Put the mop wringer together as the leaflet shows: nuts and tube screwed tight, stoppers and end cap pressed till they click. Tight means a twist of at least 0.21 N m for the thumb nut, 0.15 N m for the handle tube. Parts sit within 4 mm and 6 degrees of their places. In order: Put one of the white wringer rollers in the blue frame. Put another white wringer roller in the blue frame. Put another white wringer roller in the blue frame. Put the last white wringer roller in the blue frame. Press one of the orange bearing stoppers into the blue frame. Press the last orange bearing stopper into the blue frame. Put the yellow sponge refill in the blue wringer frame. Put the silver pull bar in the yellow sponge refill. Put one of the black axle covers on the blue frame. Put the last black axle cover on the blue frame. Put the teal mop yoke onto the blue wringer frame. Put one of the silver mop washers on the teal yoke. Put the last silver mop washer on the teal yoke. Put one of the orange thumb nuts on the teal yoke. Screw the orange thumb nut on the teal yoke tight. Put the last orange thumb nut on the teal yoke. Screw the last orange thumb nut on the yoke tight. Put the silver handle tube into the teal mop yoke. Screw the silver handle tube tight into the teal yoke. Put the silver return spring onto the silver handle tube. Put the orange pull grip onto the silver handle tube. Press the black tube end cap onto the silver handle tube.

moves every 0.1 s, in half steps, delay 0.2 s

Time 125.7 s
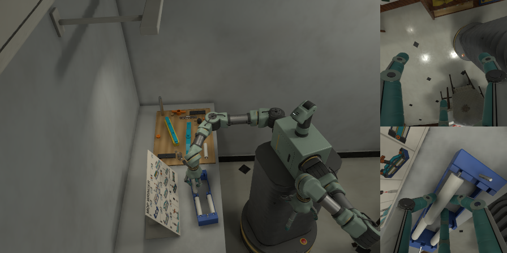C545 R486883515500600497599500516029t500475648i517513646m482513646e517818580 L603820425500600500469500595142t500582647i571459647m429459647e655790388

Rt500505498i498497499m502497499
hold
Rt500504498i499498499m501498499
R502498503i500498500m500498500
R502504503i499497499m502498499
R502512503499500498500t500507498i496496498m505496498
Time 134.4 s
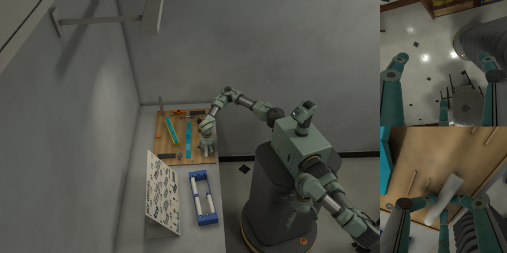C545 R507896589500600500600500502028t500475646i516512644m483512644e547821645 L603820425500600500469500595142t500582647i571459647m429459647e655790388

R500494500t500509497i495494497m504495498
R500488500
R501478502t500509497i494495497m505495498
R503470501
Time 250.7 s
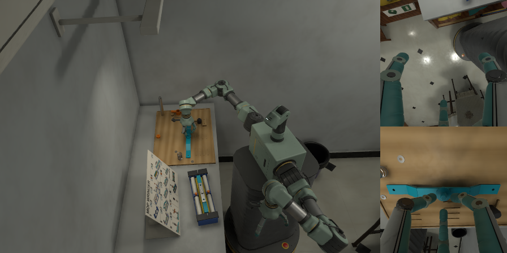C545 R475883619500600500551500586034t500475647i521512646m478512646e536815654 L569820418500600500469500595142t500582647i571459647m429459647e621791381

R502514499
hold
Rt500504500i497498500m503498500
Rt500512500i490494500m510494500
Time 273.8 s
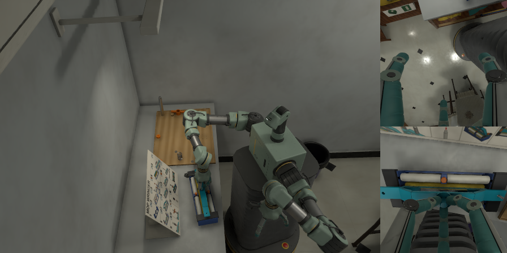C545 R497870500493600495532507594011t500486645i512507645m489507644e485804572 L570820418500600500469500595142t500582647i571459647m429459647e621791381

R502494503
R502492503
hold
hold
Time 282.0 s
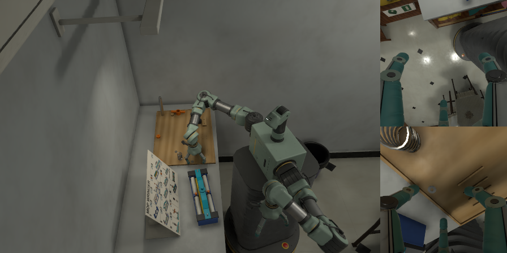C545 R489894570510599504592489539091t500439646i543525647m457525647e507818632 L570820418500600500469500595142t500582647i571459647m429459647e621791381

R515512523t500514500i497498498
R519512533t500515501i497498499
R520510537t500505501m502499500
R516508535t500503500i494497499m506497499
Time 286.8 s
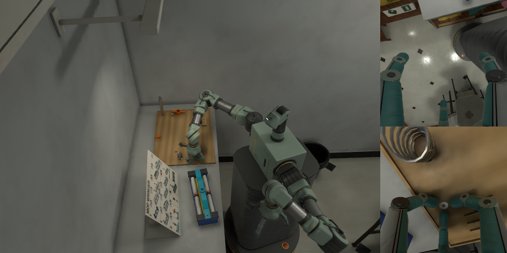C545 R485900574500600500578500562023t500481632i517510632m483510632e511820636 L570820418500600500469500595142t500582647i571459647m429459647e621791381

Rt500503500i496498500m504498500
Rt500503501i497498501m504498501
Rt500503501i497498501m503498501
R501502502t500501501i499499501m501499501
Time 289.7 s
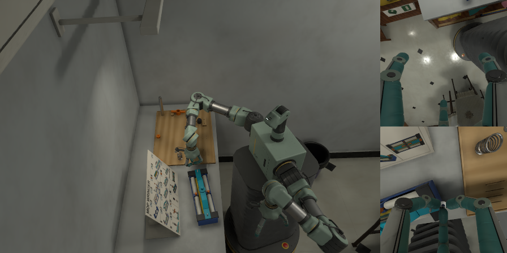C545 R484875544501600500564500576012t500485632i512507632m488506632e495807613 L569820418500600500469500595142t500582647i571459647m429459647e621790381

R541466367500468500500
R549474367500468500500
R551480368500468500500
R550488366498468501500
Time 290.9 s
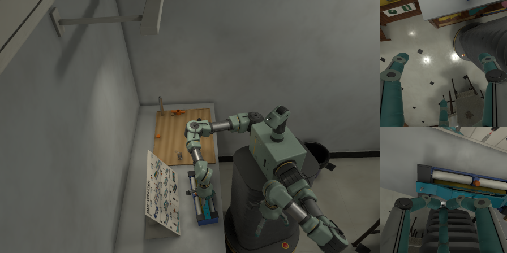C545 R501870472500600500516499599012t500485632i512507632m489506632e491803539 L570820418500600500469500595142t500582647i571459647m429459647e621790381

R508522468
R504512488
hold
hold
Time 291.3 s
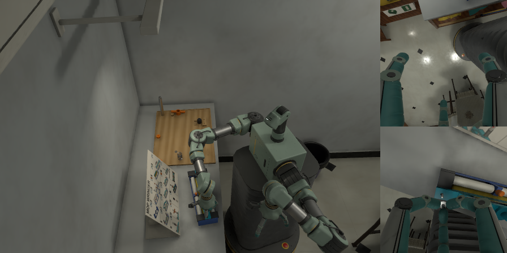C545 R503874463500600500511500599012t500485632i512507632m489506632e494806532 L570820418500600500469500595142t500582647i571459647m429459647e621790381

hold
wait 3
R501496504
hold
Ri497497498m504499498
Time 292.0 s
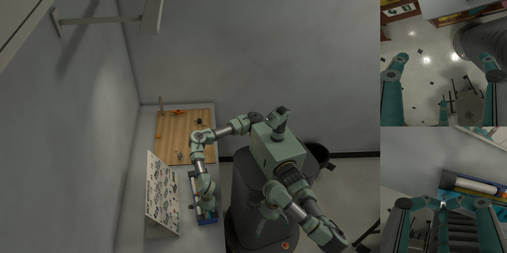C545 R503875462500600500511500599012t500485632i512507632m489506632e494806532 L570820418500600500469500595142t500582647i571459647m429459647e621790381

hold
hold
hold
hold
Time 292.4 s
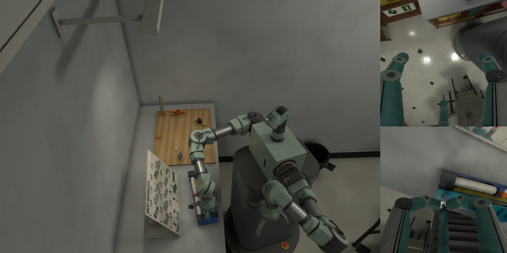C545 R503875462500600500511500599012t500485632i512507632m489507632e494806532 L570820418500600500469500595142t500582647i571459647m429459647e621790381

Rm503499499
Rt500502499i497498498m502499499
hold
hold
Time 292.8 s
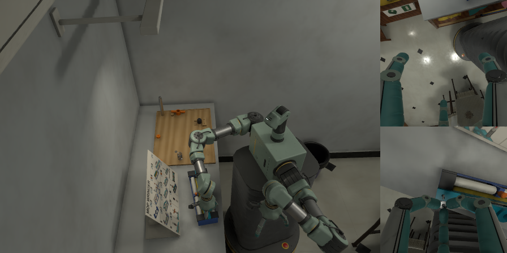C545 R503875462500600500511500599012t500485632i513507632m489507632e494806532 L570820418500600500469500595142t500582647i571459647m429459647e621790381

R502510503
R504520502
R504528502
R502524503
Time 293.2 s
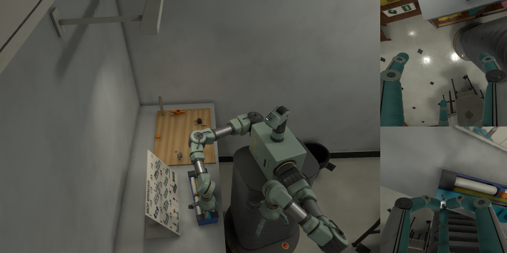C545 R503876462500600500511500599012t500485632i513507632m489507632e494807532 L570820418500600500469500595142t500582647i571459647m429459647e621790381

R502518503
R502512503
R502510503
R502508503
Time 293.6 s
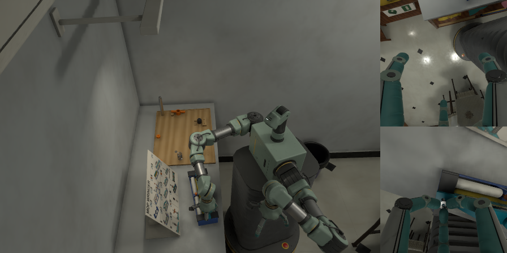C545 R503880462500600500511500599012t500485632i513507632m489507632e494810531 L570820418500600500469500595142t500582647i571459647m429459647e621790381

R501512502
R501514502
R501516502
R501512502
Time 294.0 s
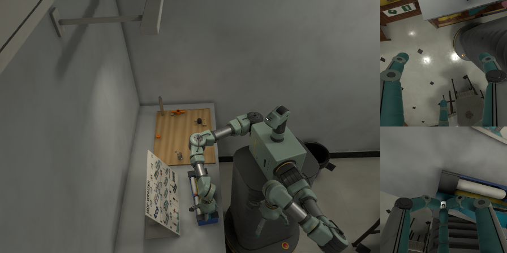C545 R503882462500600500511500599012t500485632i513507632m489507632e494811531 L570820418500600500469500595142t500582647i571459647m429459647e621790381

R501508502
hold
hold
hold
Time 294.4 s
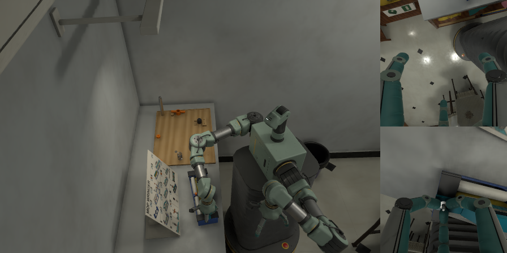C545 R503885462500600500511500599012t500485632i512507632m489507632e494812531 L570820418500600500469500595142t500582647i571459647m429459647e621790381

Rt500501499i497499498m501499499
Rt500501500i499500500
Rt500499500i501500500m499500500
Rt500497500i502501500m498501500
Rt500496500i504502500m497502500
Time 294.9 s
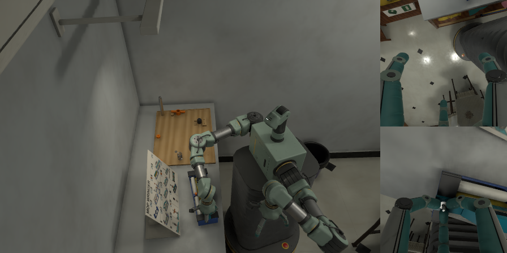C545 R503885462500600500511500599012t500485632i512507632m489507632e494813531 L570820418500600500469500595142t500582647i571459647m429459647e621790381

Rt500493500i507504500m492505500
hold
hold
hold
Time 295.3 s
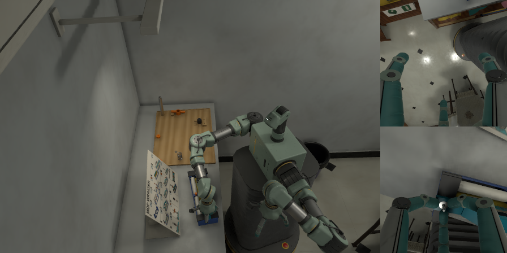C545 R503885462500600500511500599020t500481632i516509632m485509632e494813531 L570820418500600500469500595142t500582647i571459647m429459647e621790381

hold
hold
R502494503
R502488503
R502478503
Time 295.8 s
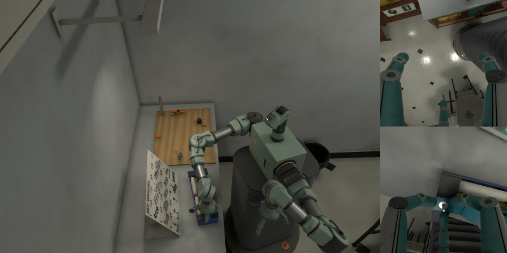C545 R503885462500600500511500599030t500477632i520511632m480512632e494813531 L570820418500600500469500595142t500582647i571459647m429459647e621790381

R501464504
R496442515500504500500
R491424530500510500500
R477418563500514500500
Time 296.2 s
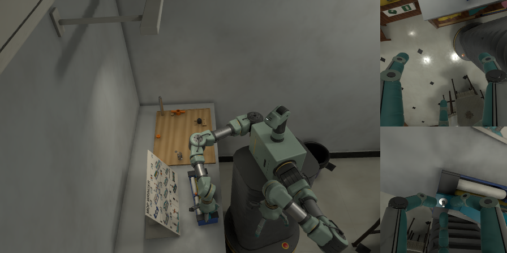C545 R503881462500600500511500599030t500477632i520511632m480512632e494811531 L570820418500600500469500595142t500582647i571459647m429459647e621790381

R466424597500518500500
R455438624500520500500
R449452637500522500500
R448466642502522499500
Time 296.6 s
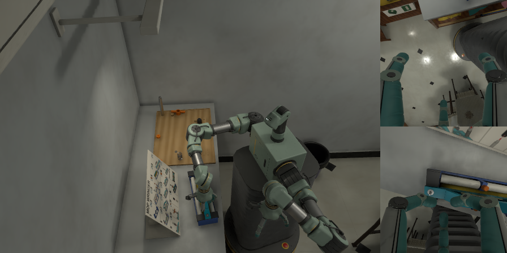C545 R499868473499600500520500598030t500477632i520511632m480512632e491802541 L570820418500600500469500595142t500582647i571459647m429459647e621790381

R446474644502522499500
R446482644502524499500
R448486645500526500500
R446494646500528500500e511508639
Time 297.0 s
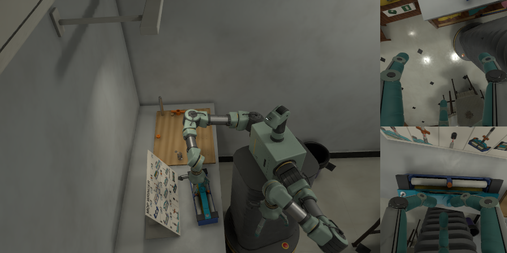C545 R488862500500600500534500594030t500477632i520511632m480512632e486797570 L569820418500600500469500595142t500582647i571459647m429459647e621790381

R446498646500528500500e519514637
R446506646502528499500
R448510645502526499500
R448516645502526499500
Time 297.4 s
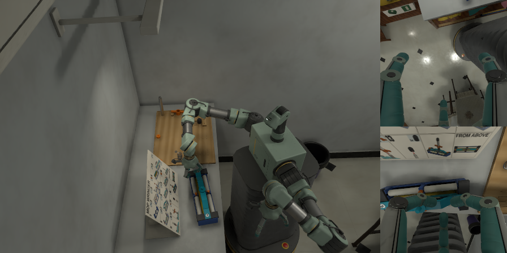C545 R479862524500600499549501587030t500477632i520511632m480512632e489798594 L569820418500600500469500595142t500582647i571459647m429459647e621791381

R446522644501526502500
R446528644501526502500
R448534642501526502500
R450540641500524500500
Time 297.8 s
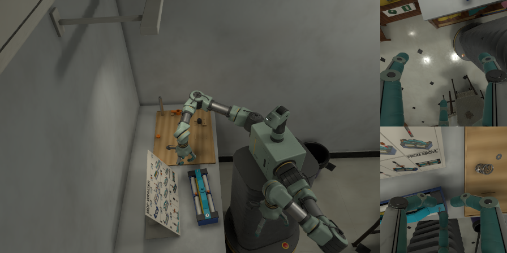C545 R470866549500600500562500579030t500477632i520511632m480512632e496801614 L570820418500600500469500595142t500582647i571459647m429459647e621791381

R449544640500524500500
R450550634500522500500
R452556630501520502500
R458562614503516501500
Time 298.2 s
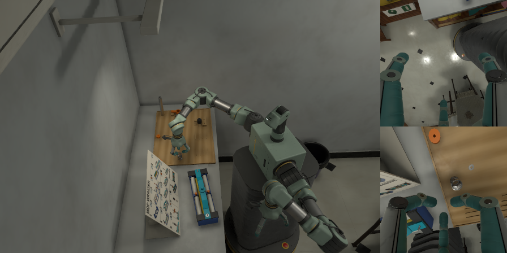C545 R462872569500600499571500570030t500477632i520511632m480512632e502805625 L569820418500600500469500595142t500582647i571459647m429459647e621791381

R466566594503514501500
R478566565
R488562539
R495542518
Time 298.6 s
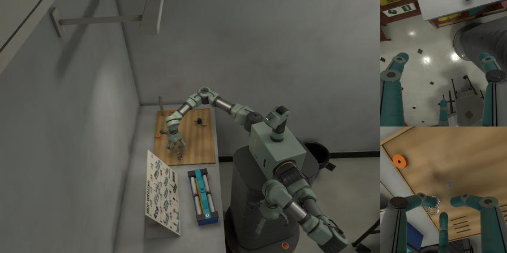C545 R454885589501600500578499563030t500477632i520511632m480512632e508812633 L569820418500600500469500595142t500582647i571459647m429459647e621791381

hold
hold
hold
R503498501
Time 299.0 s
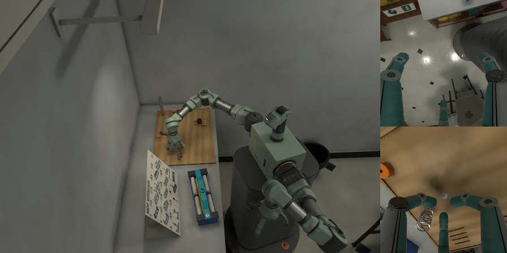C545 R453890592500600500578500562030t500477632i520511632m480512632e508815633 L569820418500600500469500595142t500582647i571459647m429459647e621791381

hold
hold
hold
R502498499
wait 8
R503520501498500501500
R502544503
R503558505
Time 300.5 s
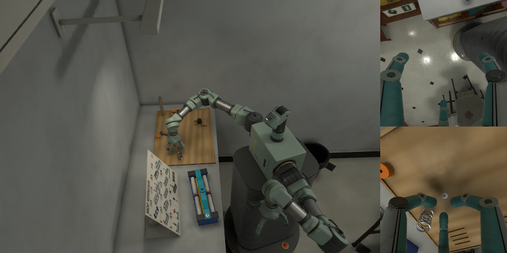C545 R453891591500600500578500562030t500477632i520511632m480512632e508815633 L569820418500600500469500595142t500582647i571459647m429459647e621791381

R502552503
R504534502
hold
hold
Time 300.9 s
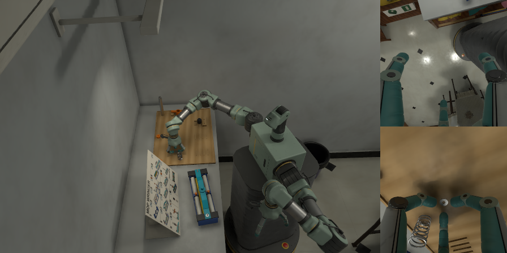C545 R454899592500600500578500562030t500477632i520511632m480512632e507819632 L569820418500600500469500595142t500582647i571459647m429459647e621791381

R503502501t500500501m500500501
hold
Rt500505501i496498501m503498501
hold
Rt500504500m504497500
